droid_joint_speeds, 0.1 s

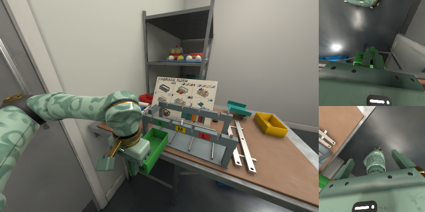R joints 161 62 -111 107 -112 138 -158, 453 -331 232, 0 0 -100, -50 -87 0, 110. L joints 122 56 -89 135 -113 114 -141, 404 208 72, 0 0 -100, 5 100 0, 9. Torso joints 152. Base. Head 25 25. Camera 241 39 394, 82 38 -42, 42 -91 0

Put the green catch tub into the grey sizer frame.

[0.00, 0.00, 0.00, 0.00, 0.00, 0.00, 0.00, 0.00, -0.05, -0.11, -0.10, -0.22, -0.11, -0.05, -0.12, 1.00, 0.000, 0.000, 0.000, 0.00, 0.00, 0.00]
